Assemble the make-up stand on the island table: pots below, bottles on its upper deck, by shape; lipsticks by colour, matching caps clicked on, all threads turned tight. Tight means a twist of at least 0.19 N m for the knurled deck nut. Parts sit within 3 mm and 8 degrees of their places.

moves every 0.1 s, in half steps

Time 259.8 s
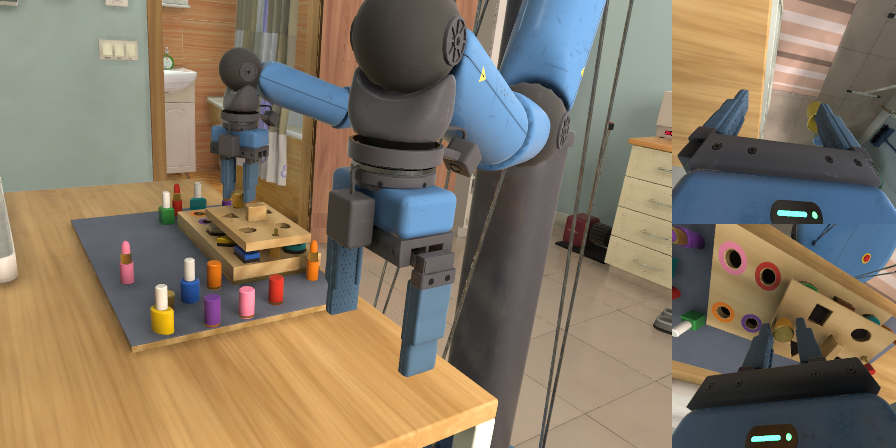C518 R462573502500600500596500472034e530530538 L516555351500600500554500416094e560520410

R499502496500390500500
R499502496500390500500
R498504498500392500500
R500504498502392500500
R500502496502390500500
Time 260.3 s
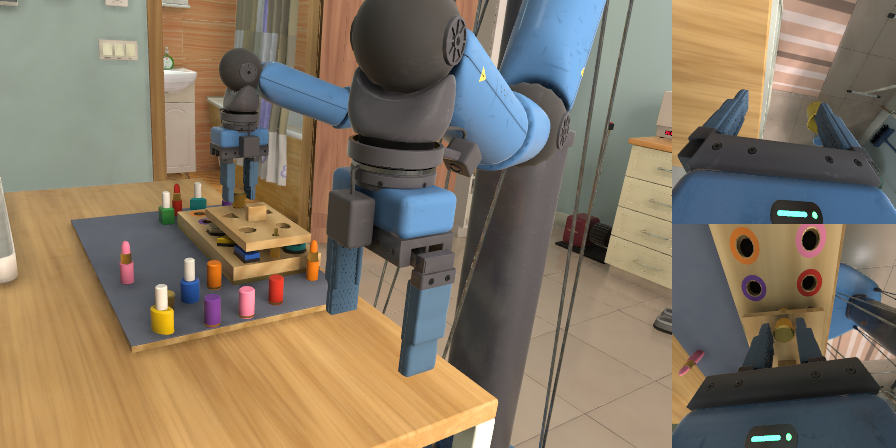C518 R462574503499600500573500569034e530530538 L516555351500600500554500416094e560520410

R499502496500390500500
R499502496500392500500
R499502496500392500500
R499504496500398498500
R499504496500436498500
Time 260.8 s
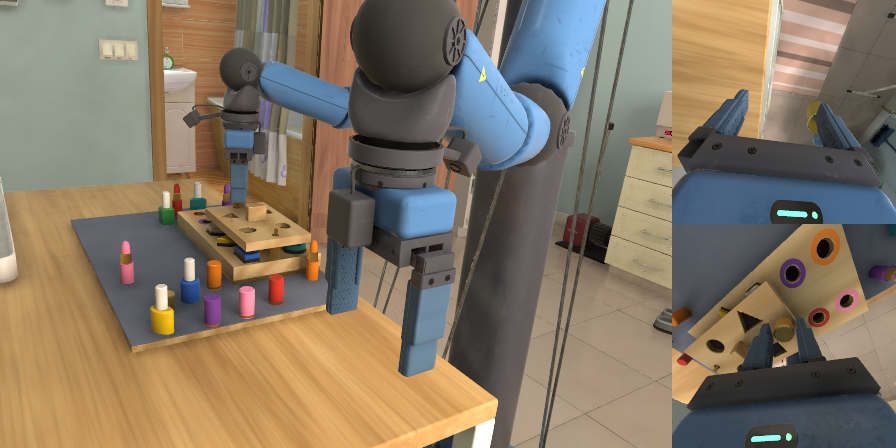C518 R462574502500600500479500598034e530530538 L516555351500600500554500416094e560520410

R499502496500478500500
hold
R500504496500500500488
hold
hold
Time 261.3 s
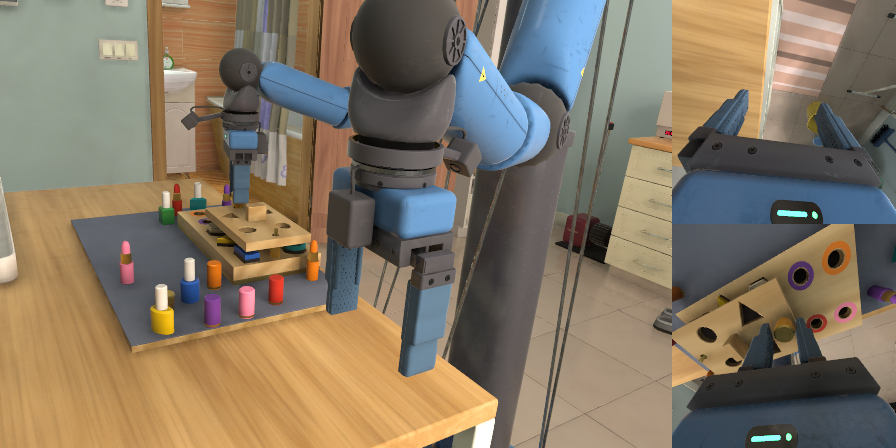C518 R462574502500600499469501595030e530530538 L516555351500600500554500416094e560520410

hold
R499502496
hold
hold
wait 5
R497502496500546500500
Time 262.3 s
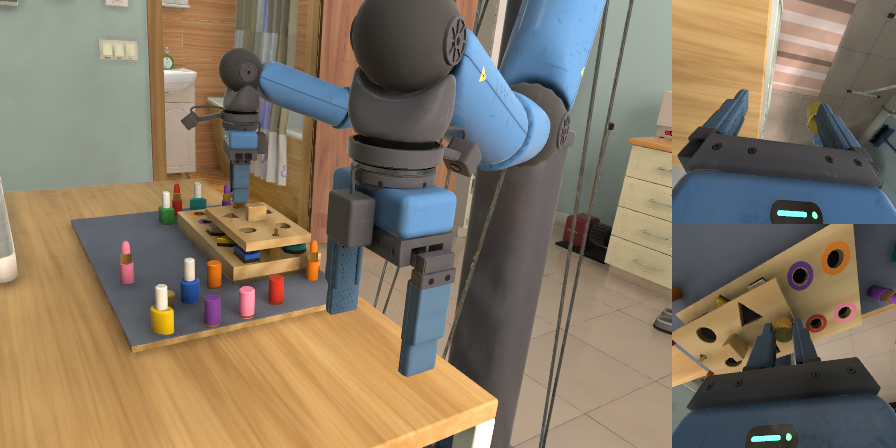C518 R462574502500600499474500597027e530530538 L516555351500600500554500416094e560520410

R497502496502594500500
R497502496502608500500
R497502496500610500500
R499502496500610500500
R499502496502610500500
